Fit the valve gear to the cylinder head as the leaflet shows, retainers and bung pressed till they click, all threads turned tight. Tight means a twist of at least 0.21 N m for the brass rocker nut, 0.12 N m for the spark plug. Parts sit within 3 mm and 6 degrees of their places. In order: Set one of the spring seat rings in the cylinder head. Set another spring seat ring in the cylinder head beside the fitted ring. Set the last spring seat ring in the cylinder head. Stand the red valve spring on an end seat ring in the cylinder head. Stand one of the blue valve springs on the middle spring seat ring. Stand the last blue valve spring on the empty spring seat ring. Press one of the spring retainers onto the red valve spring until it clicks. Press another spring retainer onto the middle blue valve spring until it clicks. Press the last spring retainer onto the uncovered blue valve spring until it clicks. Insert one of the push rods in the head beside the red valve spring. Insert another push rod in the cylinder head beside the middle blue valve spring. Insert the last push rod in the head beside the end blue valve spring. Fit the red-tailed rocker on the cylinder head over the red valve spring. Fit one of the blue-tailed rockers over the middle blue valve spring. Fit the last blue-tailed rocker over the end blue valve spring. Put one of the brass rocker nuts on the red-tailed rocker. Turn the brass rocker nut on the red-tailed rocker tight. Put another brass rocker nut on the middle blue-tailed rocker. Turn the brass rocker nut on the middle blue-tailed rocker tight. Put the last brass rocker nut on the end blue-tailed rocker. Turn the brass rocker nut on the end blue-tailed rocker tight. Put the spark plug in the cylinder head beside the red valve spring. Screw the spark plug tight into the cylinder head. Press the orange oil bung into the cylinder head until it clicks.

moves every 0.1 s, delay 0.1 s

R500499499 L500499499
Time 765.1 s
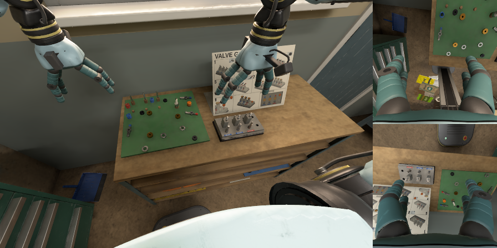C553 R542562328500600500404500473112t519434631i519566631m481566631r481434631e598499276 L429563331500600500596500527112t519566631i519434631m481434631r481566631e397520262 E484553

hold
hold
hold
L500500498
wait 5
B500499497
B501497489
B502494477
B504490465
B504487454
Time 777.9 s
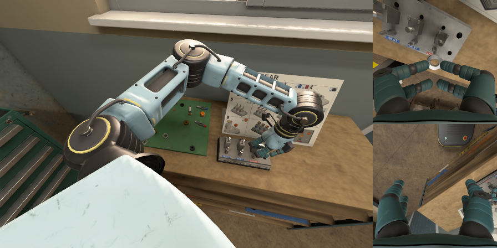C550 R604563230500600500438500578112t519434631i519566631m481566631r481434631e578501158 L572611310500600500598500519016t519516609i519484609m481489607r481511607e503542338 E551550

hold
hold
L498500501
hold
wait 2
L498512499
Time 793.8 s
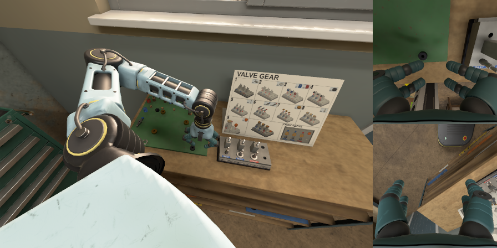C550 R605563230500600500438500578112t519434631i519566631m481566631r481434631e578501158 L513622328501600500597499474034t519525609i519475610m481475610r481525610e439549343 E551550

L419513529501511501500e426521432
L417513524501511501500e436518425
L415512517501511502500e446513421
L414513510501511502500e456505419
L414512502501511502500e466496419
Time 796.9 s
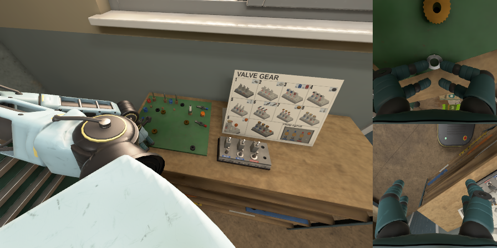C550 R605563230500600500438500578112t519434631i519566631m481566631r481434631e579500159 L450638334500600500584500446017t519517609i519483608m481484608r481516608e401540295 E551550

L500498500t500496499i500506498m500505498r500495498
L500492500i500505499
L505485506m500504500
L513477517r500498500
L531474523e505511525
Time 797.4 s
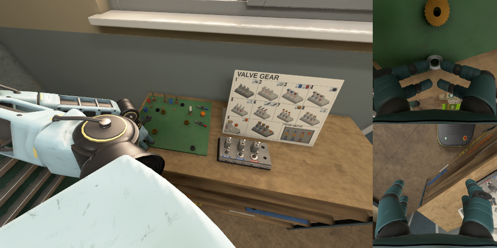C550 R605563230500600500438500578112t519434631i519566631m481566631r481434631e579500159 L451635336500600500584500446016t519516609i519484609m481488607r481511606e401539295 E551550

L553476521e512518545
L572480513e519521560
L583482503e530522570
L587483494
L588483485500501500500
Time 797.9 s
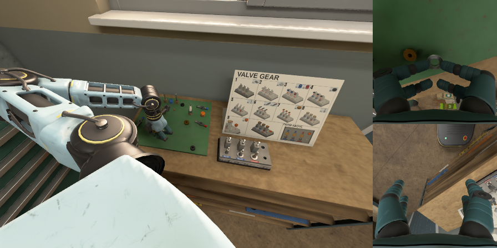C550 R605563230500600500438500578112t519434631i519566631m481566631r481434631e579500159 L477626341499600500584500446016t519516609i519484609m481489607r481511606e410547317 E551550

L586483476
L584482469
L582481463
L580480459
L579480458e589505539
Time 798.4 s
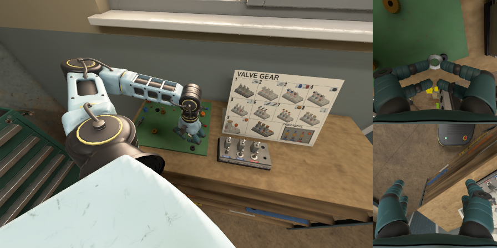C550 R605563230500600500438500578112t519434631i519566631m481566631r481434631e579500159 L507620331498600500584501445016t519516609i519484609m481489607r481511606e430552338 E551550

L579479461e594502528
L574480466500501499500e590498517
L565482473
L548487481
L528492489
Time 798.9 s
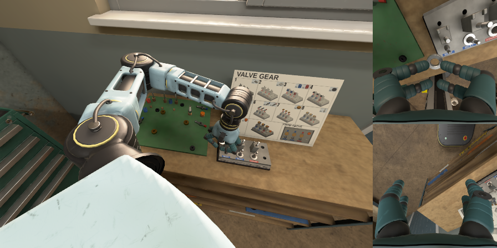C550 R604563230500600500438500578112t519434631i519566631m481566631r481434631e578500159 L538612317498600500583501445016t519516609i519484609m481489607r481511606e469553349 E551550

Li500506496
hold
hold
hold
hold
hold
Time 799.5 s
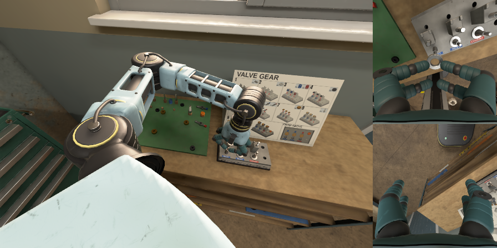C550 R605563230500600500438500578112t519434631i519566631m481566631r481434631e578500159 L541612316499600500583500445016t519516609i519484609m481489607r481511606e473553349 E551550

hold
hold
L499500500
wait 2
L498512499
L498523499501500499500
L498529499
L499529499
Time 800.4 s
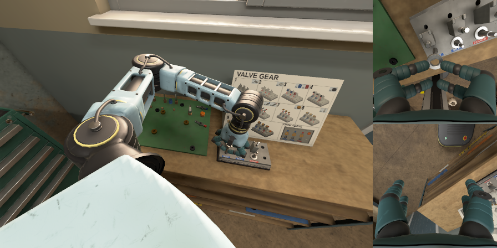C550 R605563230500600500438500578112t519434631i519566631m481566631r481434631e578500159 L541617316500600500583500445016t519516609i519484609m481489607r481511606e472555349 E551550

L499526499
L499525499
L499524499
L499523499
L499518499
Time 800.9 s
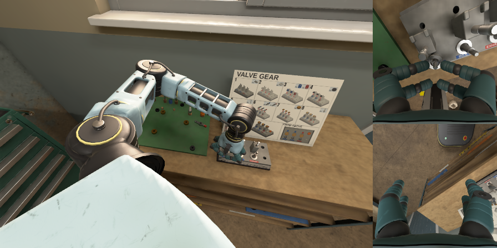C550 R605563230500600500438500578112t519434631i519566631m481566631r481434631e578500159 L541627316500600500583500445016t519516609i519484609m481489607r481511606e473558348 E551550

L499513500
hold
hold
hold
hold
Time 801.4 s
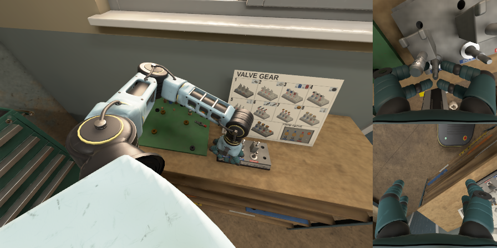C550 R605563230500600500438500578112t519434631i519566631m481566631r481434631e578500159 L541631316500600500583500445016t519516609i519484609m481489607r481511606e473560348 E551550

Lt500498498i500504497
Lt500499499i500501499
Lt500501500i500499500m500499500r500501500
Lt500503500i500496500m500497500r500503500
Lt500506500i500494500m500494500r500506500
Lt500507500i500493500m500490501r500510501
Lm500491502r500509502
Lm500493502r500507502
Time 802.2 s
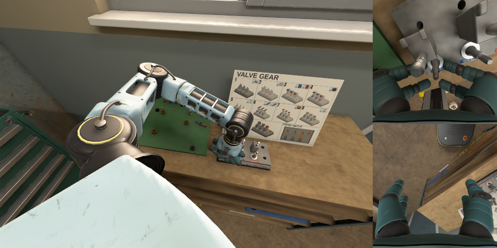C550 R605563230500600500438500578112t519434631i519566631m481566631r481434631e578500159 L541631316500600500583500445028t519522609i519478609m481482607r481518607e473560348 E551550

hold
hold
L499498499
L499490499
L499481499
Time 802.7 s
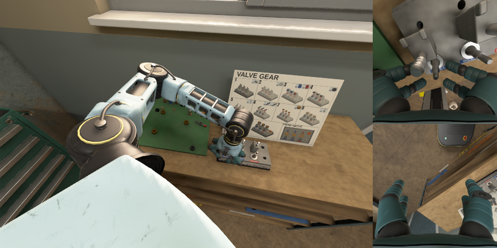C550 R605563230500600500438500578112t519434631i519566631m481566631r481434631e578500159 L541630316500600500583500445031t519524609i519476609m481477609r481523609e473560348 E551550

L500474499
L499470500
L494466504
L487464512500499500500
L470474526
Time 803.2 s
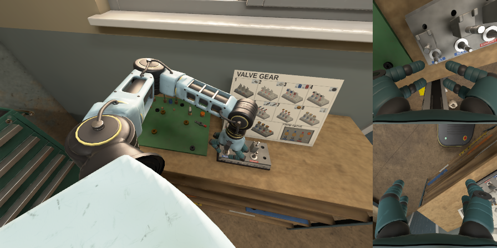C550 R605563230500600500438500578112t519434631i519566631m481566631r481434631e578500159 L540618317501600501583500445031t519524609i519476609m481477609r481523609e470556349 E551550

L455487540500498501500
L442500550500497501500r500501500
L437506555500497501500
L435509557500496500500
L435509558
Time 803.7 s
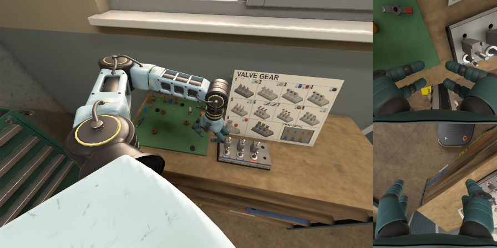C550 R605563230500600500438500578112t519434631i519566631m481566631r481434631e578500158 L520617336501600500585499448031t519524609i519476609m481477609r481523609e444553345 E551550

L435509558501496501500
L435510557501497501500
L435510557501497501500
Re500500501 L434510558501497501500e467496474
L434509558501496501500e474498478
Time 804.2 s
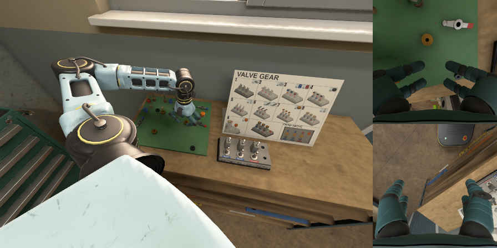C550 R605563230500600500438500578112t519434631i519566631m481566631r481434631e579500159 L495621359501600500587500452031t519524609i519476609m481477609r481524609e424550334 E551550

L435509558e481499482
L435509558501496500500e487500488
L435510558
L435510557501497501500
L435510557501497501500
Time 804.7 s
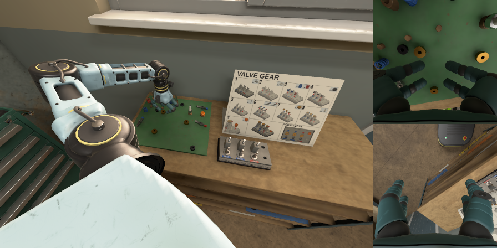C550 R605563230500600500438500578112t519434631i519566631m481566631r481434631e579500159 L470624382501600500590499456031t519524609i519476609m481477609r481524609e419549329 E551550

L435509557501496501500
L437508556
L445507549501497501500
L455506540
L472503526502498501500
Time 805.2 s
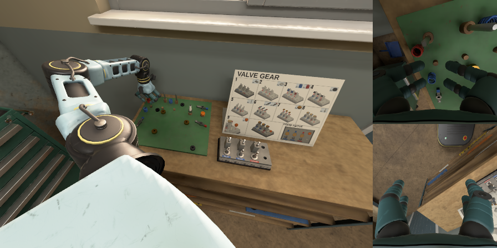C550 R605563230500600500438500578112t519434631i519566631m481566631r481434631e579500158 L447628403501600499591499459031t519524609i519476609m481477609r481524609e425551334 E551550

L485501513
L495500505
hold
hold
hold
hold
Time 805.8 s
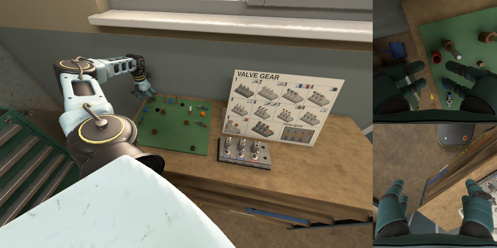C550 R605563230500600500438500578112t519434631i519566631m481566631r481434631e579500158 L443628407500600501592500460031t519524609i519476609m481477609r481524609e426551335 E551550

hold
L501499498
L502498498
hold
hold
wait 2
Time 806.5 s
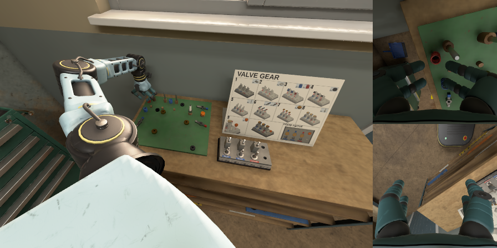C550 R605563230500600500438500578112t519434631i519566631m481566631r481434631e579500158 L444628407500600501592500460031t519524609i519476609m481477609r481524609e426551335 E551550

L500502497
L500505495499500500500
L500507495
L500508496
L500508497
L500507498
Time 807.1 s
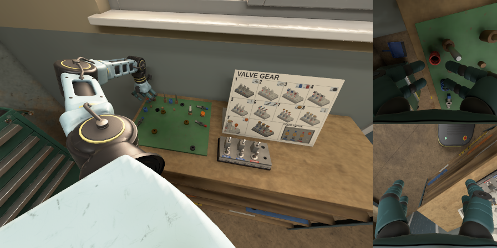C550 R605563230500600500438500578112t519434631i519566631m481566631r481434631e579500159 L444631406500600500592500460031t519524609i519476609m481477609r481524609e427552335 E551550

L500506499
L500505499
hold
hold
hold
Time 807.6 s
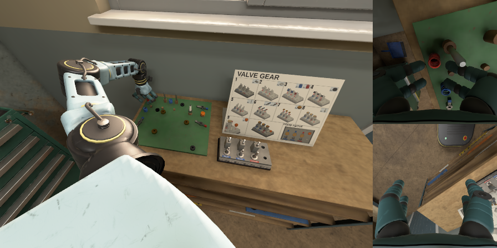C550 R605563230500600500438500578112t519434631i519566631m481566631r481434631e579500158 L444633406500600499592500460031t519524609i519476609m481477609r481524609e427552336 E551550

hold
Lt500495500i500505500m500505500r500495500
hold
Lt500495500m500505500
Lt500495500i500505500m500505500r500495500
Lt500495500i500505500m500505500r500495500
Lt500495500i500505500m500505500
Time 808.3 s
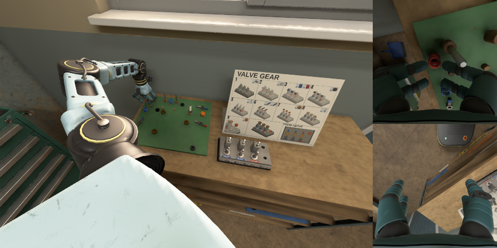C550 R605563230500600500438500578112t519434631i519566631m481566631r481434631e579500158 L444633406500600500592500460019t519517609i519482609m481483609r481518609e427552336 E551550

Lt500495500i500505500m500505500r500495500
Lt500500499i500499500m500505500r500495500
Li500499500
Lt500498499i500502499m500502499r500499499
Lt500496499i500505498m500502498r500498498
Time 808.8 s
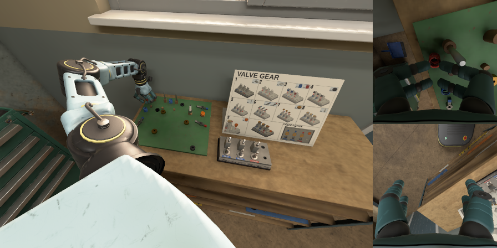C550 R605563230500600500438500578112t519434631i519566631m481566631r481434631e579500159 L444633406500600500592500460014t519515608i519485609m481489609r481511609e427552336 E551550

hold
L499497498
L499493499i500505498m500501499
L505486495
L515478488t500497498
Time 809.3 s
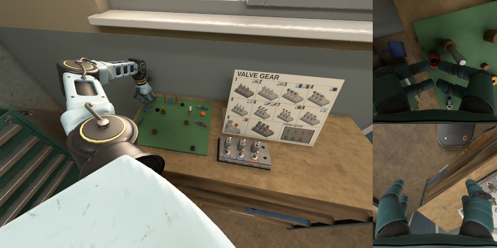C550 R605563230500600500438500578112t519434631i519566631m481566631r481434631e579500159 L444632406500600500592500460011t519513609i519486609m481491607r481510607e427552335 E551550

L530475477500499500500
L545477465500498500500e483496486
Re500501501 L557481456500497500500e486498487
L565484450500497500500
L568485448500497499500
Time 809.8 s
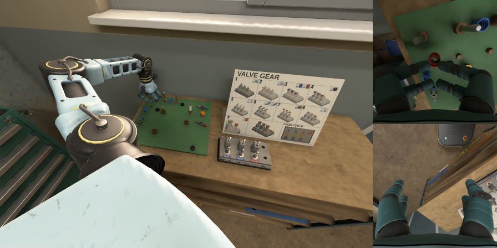C550 R605562230500600500438500578112t519434631i519566631m481566631r481434631e579500159 L458624395500600500593501462011t519513609i519486609m481491607r481510607e421549330 E551550

L569486447499497499500
L569486447499497499500
L569486447499497499500
L569486447499496500500
L569487446
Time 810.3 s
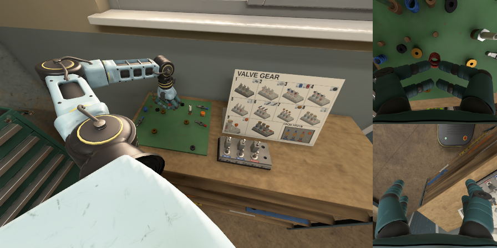C550 R605563230500600500438500578112t519434631i519566631m481566631r481434631e578500159 L482619377500600501594500466011t519513609i519486609m481491607r481510607e422549332 E551550

L569487447499497499500
L569487446499497499500e539504527
L569486447499496499500e546502527
L569486447e554500527
L568487447500497500500e560501525
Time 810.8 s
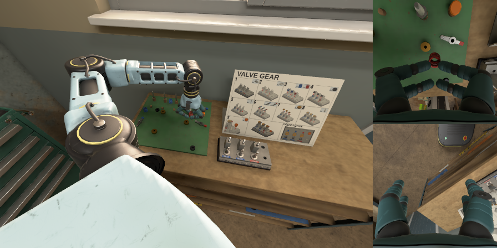C550 R605563230500600500438500578112t519434631i519566631m481566631r481434631e579500159 L512614354500600500596500471011t519513609i519486609m481491607r481510607e439552343 E551550

L568487447500497500500e567498522
L568486447500497499500e571499516
L568486448500497499500e574497511
L568486448500497499500
L568486448500497499500
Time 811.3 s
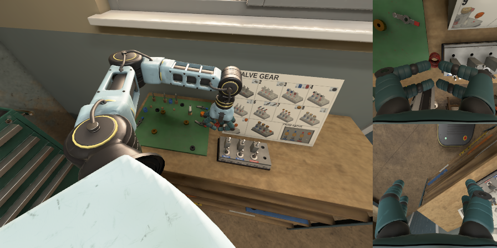C550 R605563230500600500438500578112t519434631i519566631m481566631r481434631e578500159 L536610336500600500597500474010t519513609i519486609m481491607r481510607e461551349 E551550

L568486447499497499500
L568486448499497499500
L560492453500497499500
L548502462500497499500
L531508474
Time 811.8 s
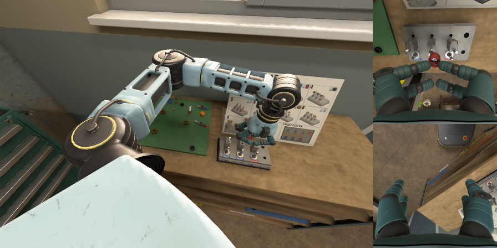C550 R604563230500600500438500578112t519434631i519566631m481566631r481434631e578500159 L564604314499600500598501479010t519513609i519486609m481491607r481510607e496550343 E551550

L516508486
hold
hold
L500500500
hold
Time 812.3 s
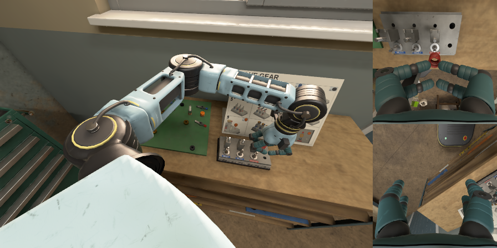C550 R604563230500600500438500578112t519434631i519566631m481566631r481434631e578500158 L570607309500600500598500480010t519513609i519486609m481491607r481510607e500551340 E551550

hold
L499512500t500497499i500506496m500501500
L498523500
L498529500
L498527500
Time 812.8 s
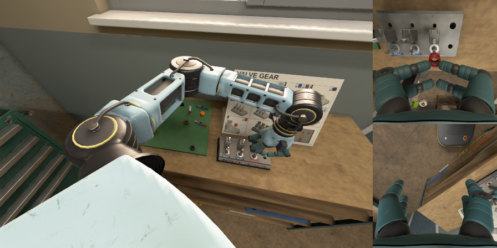C550 R604563230500600500438500578112t519434631i519566631m481566631r481434631e578500159 L570612309500600500598500480010t519513610i519486609m481492607r481510607e500553340 E551550

L499524500
L499522499
L499521500
L498521500
L499516500
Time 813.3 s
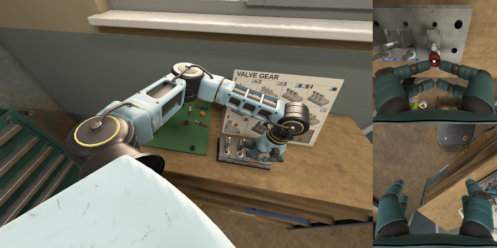C550 R604563230500600500438500578112t519434631i519566631m481566631r481434631e578500159 L570621309500600500598500480010t519513610i519486609m481492607r481510607e501557340 E551550

L499512500
hold
hold
hold
hold
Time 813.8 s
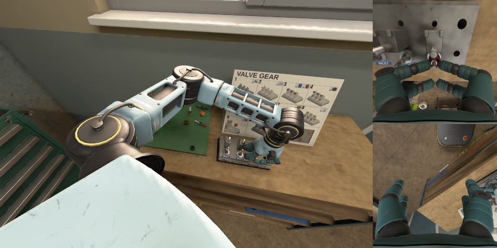C550 R604563230500600500438500578112t519434631i519566631m481566631r481434631e578500159 L571624309500600500598500480010t519513610i519486609m481492607r481510607e501559340 E551550

hold
L498500500
L497500500
hold
Lt500496497i500505497
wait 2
